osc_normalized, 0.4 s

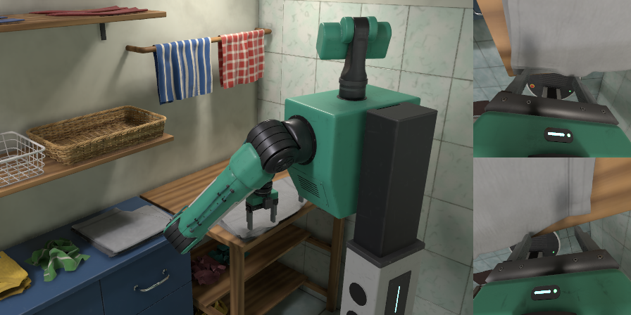R 442 -218 41, 1 1 -100, 14 -99 -1, 90. L 360 76 46, 0 0 -100, 0 -100 0, 90. Base. Camera -820 909 894, 79 -49 -38, -53 -85 0

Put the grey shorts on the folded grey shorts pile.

[-0.012, 0.101, 0.064, 0.000, 0.000, -0.037, -0.58, 0.184, -0.017, 0.086, 0.004, -0.005, -0.617, -0.64, 0.000, 0.000, 0.000]
